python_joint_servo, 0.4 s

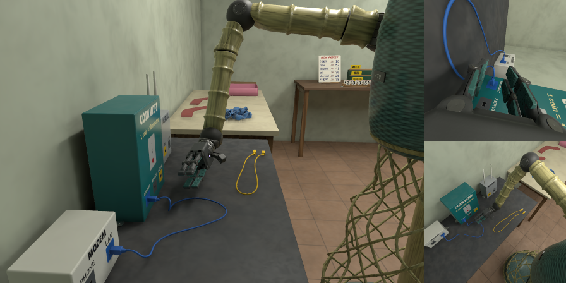R joints 102 18 20 98 91 -51 -75, 745 6 82, 28 92 -26, 27 19 95, 40. Torso joints 763. Base. Camera 662 871 502, 1 -95 -33, -100 -1 0
arm.servo_j([1.780, 0.319, 0.350, 1.712, 1.585, -0.895, -1.301])
arm.gripper.move(0.040)
torso.move(0.763)
base.move(0.000, 0.000, 0.000)

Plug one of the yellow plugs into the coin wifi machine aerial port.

arm.servo_j([1.925, 0.334, 0.254, 1.885, 1.679, -0.725, -1.193])
